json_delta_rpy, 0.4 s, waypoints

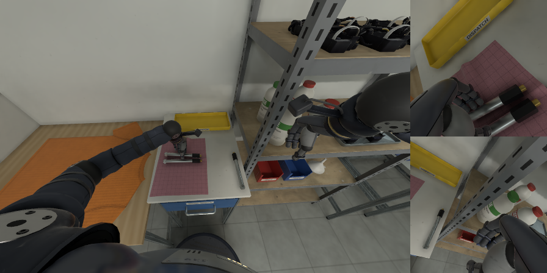R 397 -180 322, -14 0 -99, 99 1 -14, 31, tips 15 24 124, 21 70 125, 4 70 125, -12 71 122, -28 72 109. L 502 211 31, -33 -7 -94, -92 -21 34, 37, tips 15 -21 124, 21 -73 126, 4 -73 125, -13 -73 122, -27 -75 109. Base. Camera 127 16 632, 65 13 -75, 20 -98 0

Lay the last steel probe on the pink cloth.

{"right": {"position": {"x": -0.3, "y": 0.1, "z": 0.1}, "thumb": {"thumb_x": 0.4, "thumb_y": 0.5, "thumb_z": -0.5}, "index": {"index_x": 0.0, "index_y": 0.2, "index_z": 0.0}, "ring": {"ring_x": 0.0, "ring_y": 0.3, "ring_z": 0.1}, "little": {"little_x": 0.1, "little_y": 0.4, "little_z": 0.0}}, "left": {"position": {"x": -26.6, "y": -5.6, "z": 10.6}, "rotation": {"roll": 0.2, "pitch": -0.5, "yaw": 0.3}, "grip": 0.40, "thumb": {"thumb_x": -0.1, "thumb_y": 1.0, "thumb_z": 0.3}, "index": {"index_x": 0.0, "index_y": -0.3, "index_z": 0.1}, "middle": {"middle_x": 0.0, "middle_y": 0.2, "middle_z": 0.1}, "ring": {"ring_x": 0.0, "ring_y": -0.2, "ring_z": 0.0}, "little": {"little_x": 0.0, "little_y": -0.3, "little_z": 0.0}}}
